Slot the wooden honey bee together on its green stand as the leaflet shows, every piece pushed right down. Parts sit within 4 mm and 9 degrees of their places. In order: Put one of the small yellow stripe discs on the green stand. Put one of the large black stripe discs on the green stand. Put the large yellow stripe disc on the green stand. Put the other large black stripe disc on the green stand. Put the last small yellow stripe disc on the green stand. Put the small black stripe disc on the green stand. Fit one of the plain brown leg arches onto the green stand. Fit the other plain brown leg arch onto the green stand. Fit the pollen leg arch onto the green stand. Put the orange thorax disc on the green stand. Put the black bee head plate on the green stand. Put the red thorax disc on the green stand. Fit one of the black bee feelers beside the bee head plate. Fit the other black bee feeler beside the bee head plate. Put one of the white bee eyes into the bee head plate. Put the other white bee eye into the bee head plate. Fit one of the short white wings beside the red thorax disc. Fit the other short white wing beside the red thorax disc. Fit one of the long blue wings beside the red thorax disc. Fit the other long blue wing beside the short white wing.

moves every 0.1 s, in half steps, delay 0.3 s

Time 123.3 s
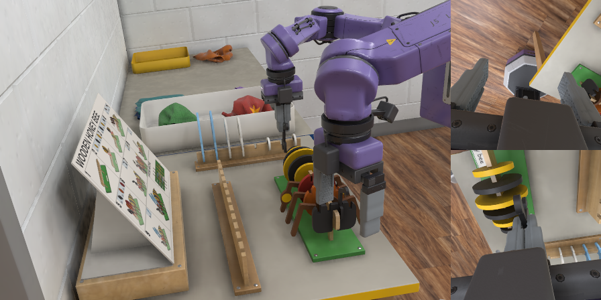C525 R526622528499600502401499488005e566571601 L535604401500600500457500590094e616528406

R537482361e437456393
R535482362e443464386
R535488362
R534498364
R531520384
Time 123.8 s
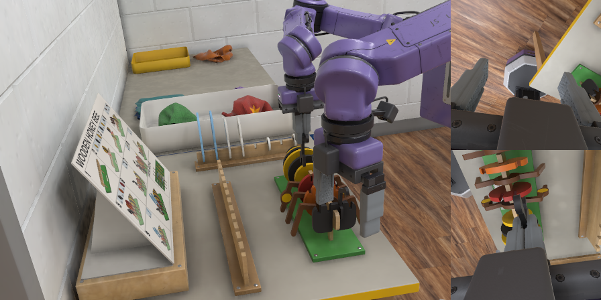C525 R534618499499600501401500488005e550560581 L535604401500600500457500590094e616528406

R524540409e476508415
R514548447
R506544474497500500500
R502532491
R501522498
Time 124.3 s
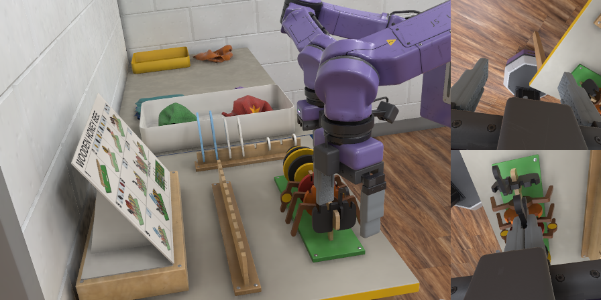C525 R541619474500600501401500488005e542555557 L535604400500600500457500590094e616528406

hold
R500506500
hold
hold
hold
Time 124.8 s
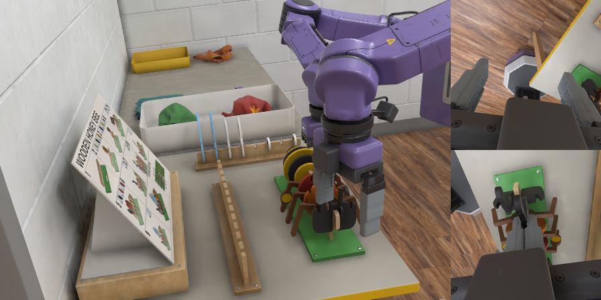C525 R542625471500600500401500488005e541558554 L535604401500600500457500590094e616528406

R500506500
R502514501499500502500
R502526501
R500532500
R500534500
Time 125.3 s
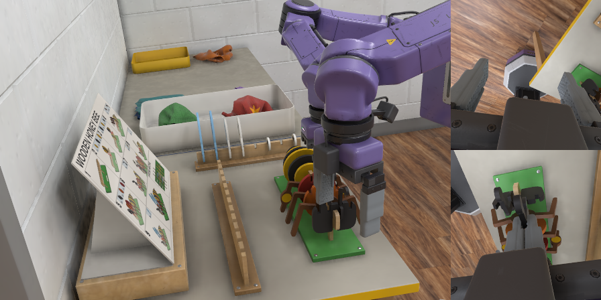C525 R542626471500600500401500488005e541559554 L535604401500600500457500590094e616528406

R500534500
R500534500e494524501
R500534500e494526501
R500532500e496520499
R502530501
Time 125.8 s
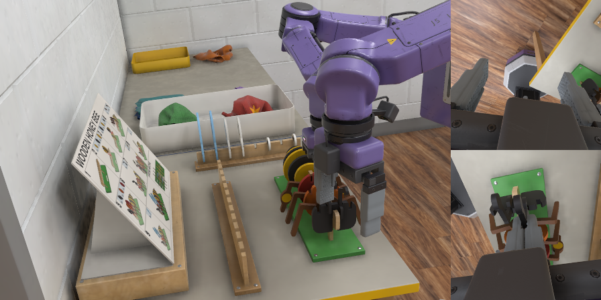C525 R542632471499600499401499488005e540561554 L535604401500600500457500590094e616528406

hold
R502514501
hold
hold
R499508502
